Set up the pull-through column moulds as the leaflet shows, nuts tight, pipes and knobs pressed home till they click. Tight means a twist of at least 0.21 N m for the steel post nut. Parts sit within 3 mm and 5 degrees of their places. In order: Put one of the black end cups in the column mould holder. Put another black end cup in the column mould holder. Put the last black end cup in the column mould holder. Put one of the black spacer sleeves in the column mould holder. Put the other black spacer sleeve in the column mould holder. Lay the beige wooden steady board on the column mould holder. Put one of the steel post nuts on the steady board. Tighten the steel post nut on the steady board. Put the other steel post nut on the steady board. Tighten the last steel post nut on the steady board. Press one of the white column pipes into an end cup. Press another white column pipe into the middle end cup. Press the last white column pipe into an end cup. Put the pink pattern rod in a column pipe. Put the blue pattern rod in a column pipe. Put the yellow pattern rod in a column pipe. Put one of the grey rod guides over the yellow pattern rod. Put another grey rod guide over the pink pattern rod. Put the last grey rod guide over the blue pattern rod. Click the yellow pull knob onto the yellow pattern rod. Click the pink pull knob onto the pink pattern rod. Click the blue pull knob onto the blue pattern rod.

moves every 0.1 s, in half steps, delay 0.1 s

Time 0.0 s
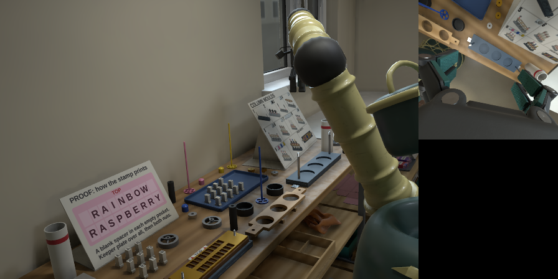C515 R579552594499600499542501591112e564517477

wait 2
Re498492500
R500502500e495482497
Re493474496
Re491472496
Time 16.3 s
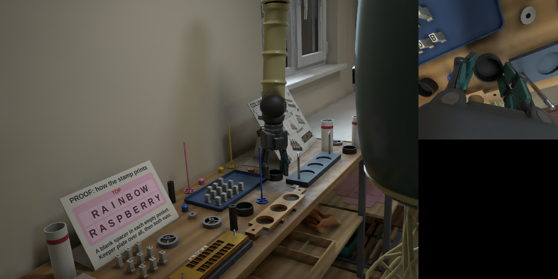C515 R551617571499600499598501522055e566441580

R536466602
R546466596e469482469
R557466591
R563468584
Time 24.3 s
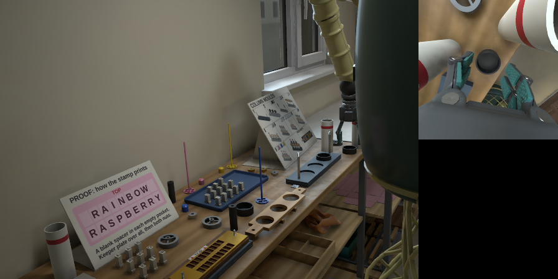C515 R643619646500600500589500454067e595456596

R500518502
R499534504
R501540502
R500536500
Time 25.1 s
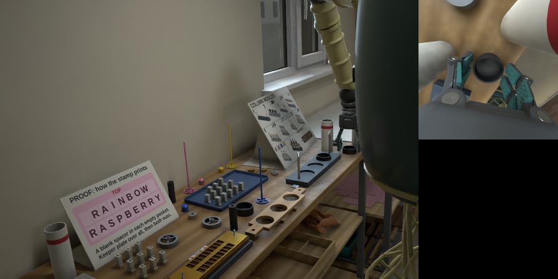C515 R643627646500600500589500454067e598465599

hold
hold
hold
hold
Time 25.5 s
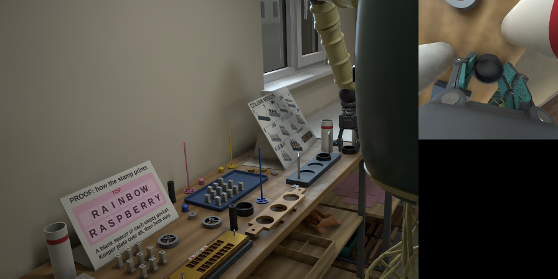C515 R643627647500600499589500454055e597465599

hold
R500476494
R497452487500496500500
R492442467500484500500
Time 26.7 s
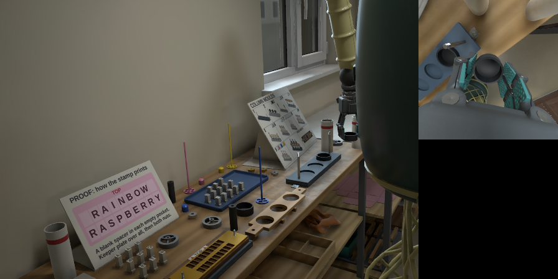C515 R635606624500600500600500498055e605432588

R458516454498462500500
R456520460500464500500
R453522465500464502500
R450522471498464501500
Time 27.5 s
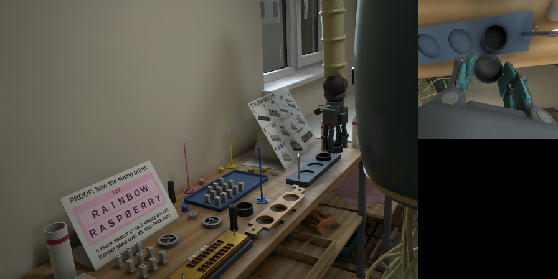C515 R613612607500600500586500551055e607435590

R435508479502464500500
R438510482501466502500
R446512486500470502500
R461516490500480500500
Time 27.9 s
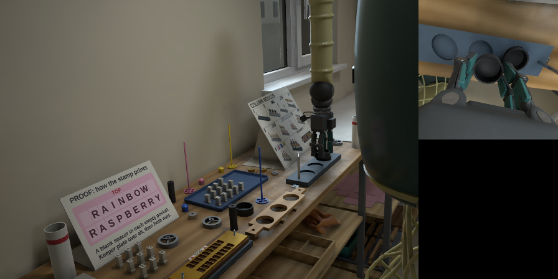C515 R600615604500600500570500572055e599437589

R476520496500488500500
R490518499
R499514504
hold
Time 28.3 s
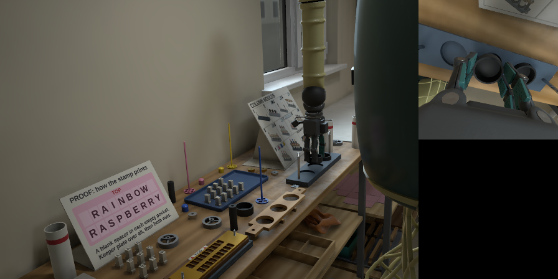C515 R594618603500600500562500579055e594441590

hold
R499496498
R499496496502498499500
hold
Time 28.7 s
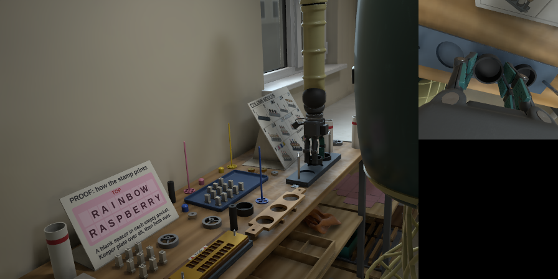C515 R595620604500600499562501579055e595442591

R499496496500500500500
hold
hold
hold
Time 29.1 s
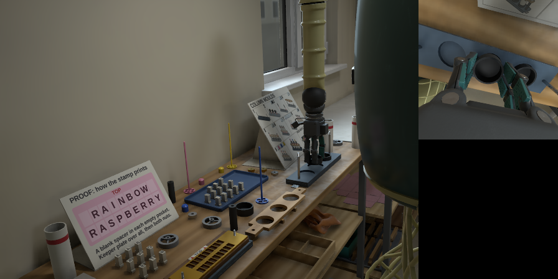C515 R594619603500600500561500579055e595442591

hold
R500500500
R502498500
R502498500
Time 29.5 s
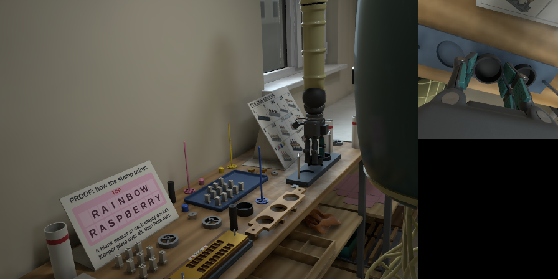C515 R595620604500600499561500579055e595442591

hold
hold
R502506499
R503510497502500499500
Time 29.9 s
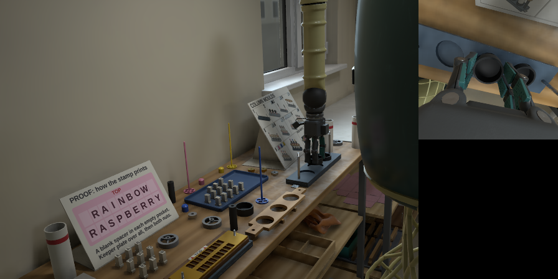C515 R595620604500600500561500579055e595442591

R503512497
R501512496
R500514498
R500514500
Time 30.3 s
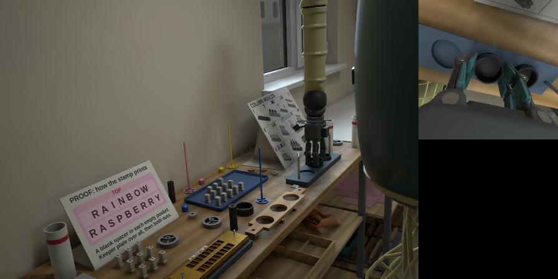C515 R595623603501600501561499579055e596445592

hold
R500502500
hold
hold
R500502500500500500512
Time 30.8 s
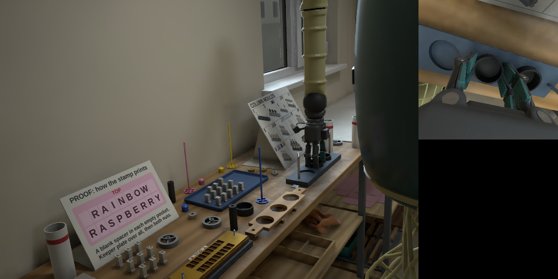C515 R595624603501600500561499579055e596446593

hold
hold
R500498498
R499482496
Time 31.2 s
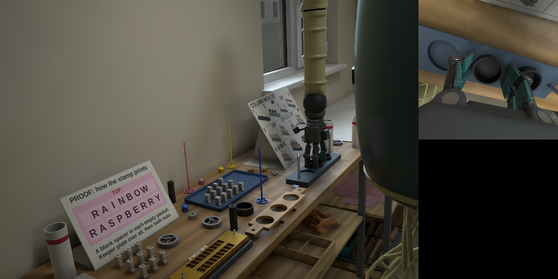C515 R595625604501600500561500579068e596447593

R496458493
R485434484
R476416473
R468408465
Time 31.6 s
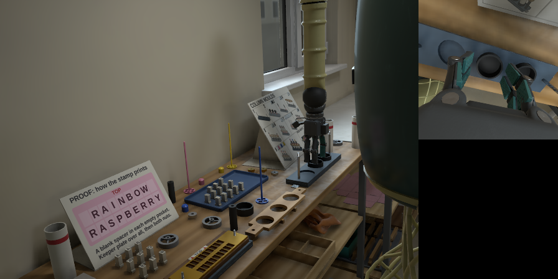C515 R594617602500600500561500579068e595439589

R464410462
R458426454
R444446443
R435460432498500500503
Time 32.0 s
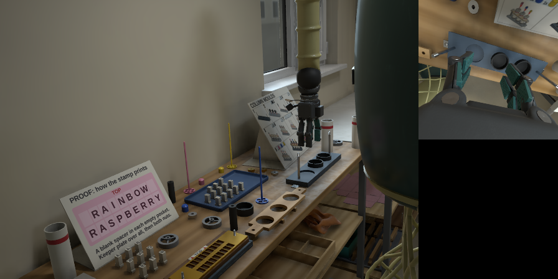C515 R586599594500600501561499579068e587421577

R430462427
R428460426
R428460426
R430460427
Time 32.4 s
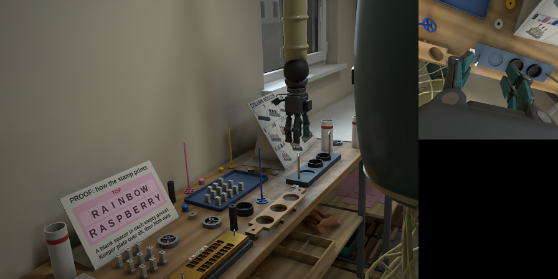C515 R572590579501600501561499579070e574412565

R430460427e438462420
R430462427500500502503e435466413
R428466424e436470410
R428474424e438478412
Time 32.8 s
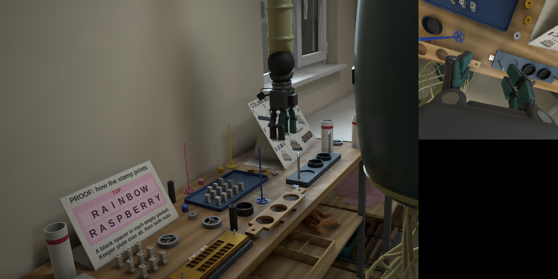C515 R557582564500600501561499579074e560404547

R426486424e438490418
R425496423e439498423
R425500423e442502419
R425500423498500501503e443504413
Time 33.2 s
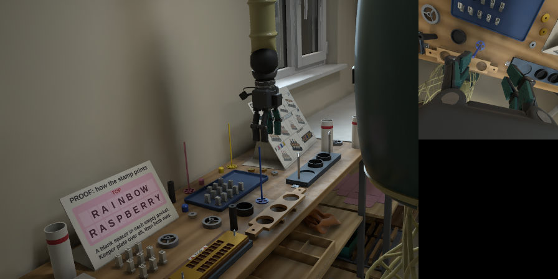C515 R543578549500600501561499579074e545401528

R423500421e445506408
R430510427e452514422
R441524440e458524452
R460548461e469540515
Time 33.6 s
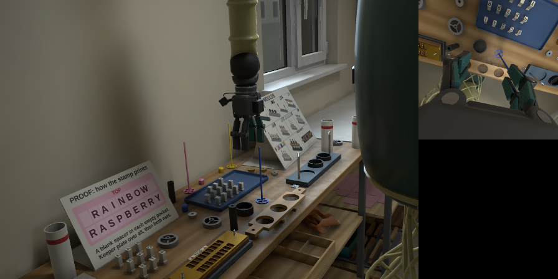C515 R525579531500600501562499579077e533403508

R481574485e483560593
R496596499e494582645
R500604506e504598662
R499606504e507610650
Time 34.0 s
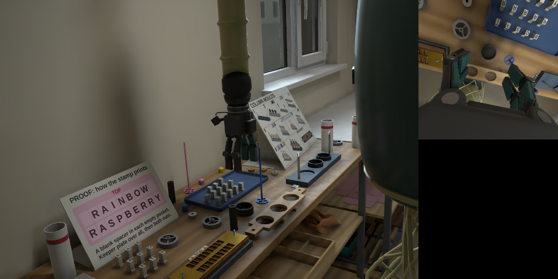C515 R520594525501600500561499579077e526416519

R500600500e507612626
R500584500e507596595
R502560500e507570564
R502534500e507542539
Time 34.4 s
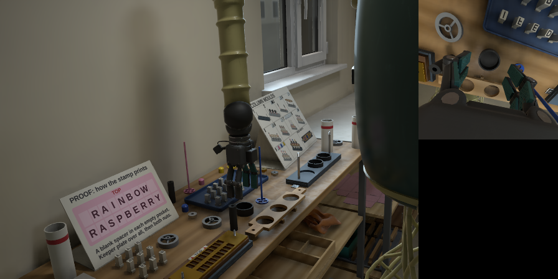C515 R519615525501600500561500579077e526438544

R500514500e505518520
Re506504510
hold
hold
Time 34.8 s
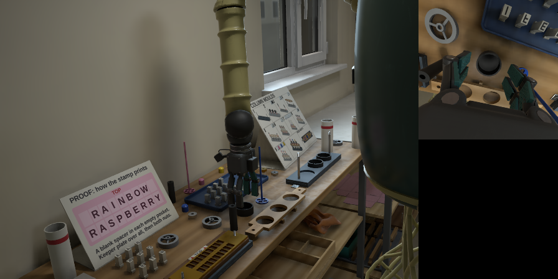C515 R520620526500600500561500579077e527444548

hold
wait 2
R500498498
R499498498
R499498498
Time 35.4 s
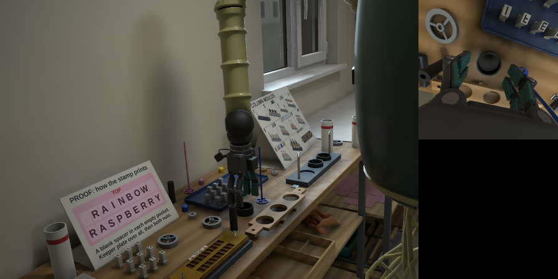C515 R520620526500600500561500579077e527444549

hold
hold
R500516500
R501530502500498500492
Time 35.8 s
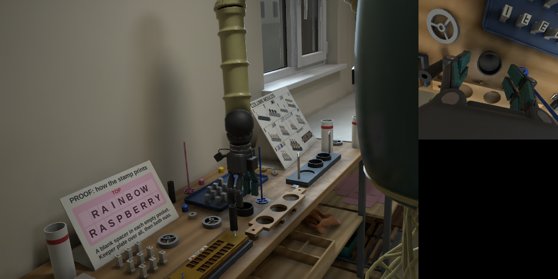C515 R519619525500600500561500579077e527443548

R501536502
R501532502
R500518500
hold
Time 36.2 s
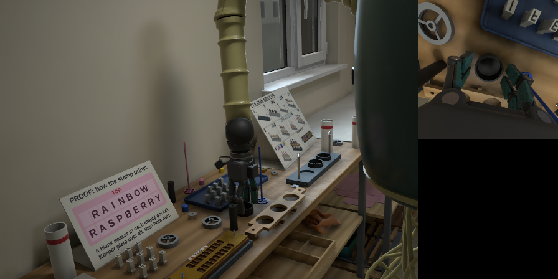C515 R520626526500600500561500580069e526451551

hold
R500498500500500500476
hold
R500500500
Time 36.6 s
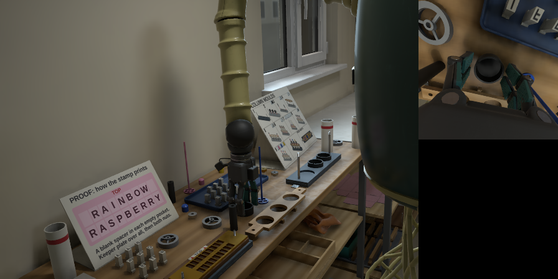C515 R520627526500600500561500580067e526451552

hold
hold
hold
R500474498
R500444498
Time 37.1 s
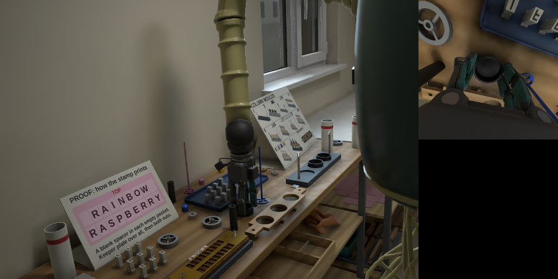C515 R520627526500600500561500580055e526451552

R500414498
R500398498
R500392498
R500392498
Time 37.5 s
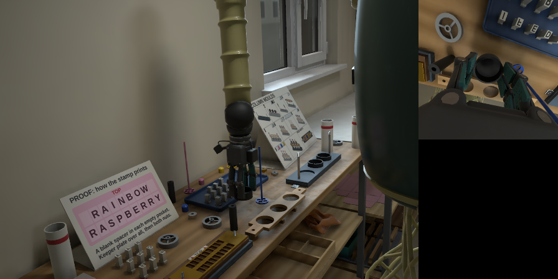C515 R520610526500600500561500580055e528433542

R500392500
R504394501
R512404509e504422354
R523420522e514442396
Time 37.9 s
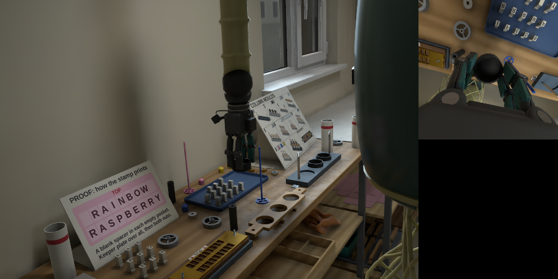C515 R520587526499600500561500579055e530410515

R545448544499500498500e530460479
R564476566e544476548
R575492577e552486587
R580500576e555494592
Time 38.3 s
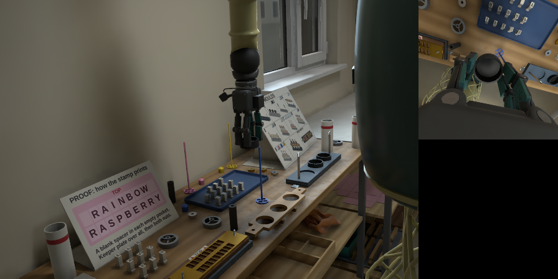C515 R529575534500600499561500579055e537400509

R578500573e557496591
R576502573e559502585
R576516573e559512593
R574532572e559526602
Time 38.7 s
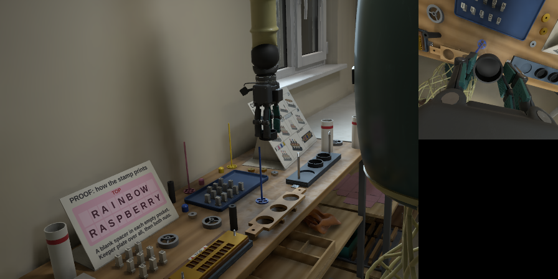C515 R545575551500600499561501579055e550398530

R574540572e562534604
R571542570e564538599
R572542568e566540591
R572542568e566542583
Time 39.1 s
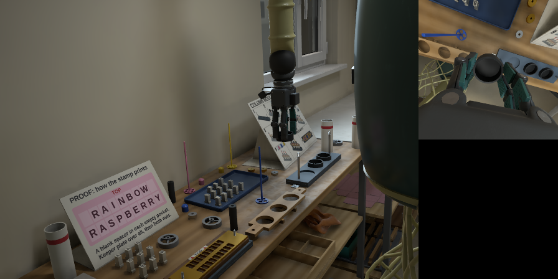C515 R561583566500600499561501579055e564405552

R572542568e563542576
R568544565e559544569
R558544556e553546561
R543548542e544548553
